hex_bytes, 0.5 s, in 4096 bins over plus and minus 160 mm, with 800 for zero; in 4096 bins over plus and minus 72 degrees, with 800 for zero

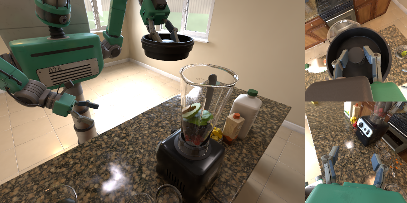R -229 369 478, 88 47 9, 10 0 -100, 85. L 44 97 464, 35 68 -65, -88 0 -47, 40. Base. Camera 1537, 0 54 84, 100 -1 0

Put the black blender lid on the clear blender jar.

7FC8087FD80080080045FAF5610BE48497FB7B8BBE800800800
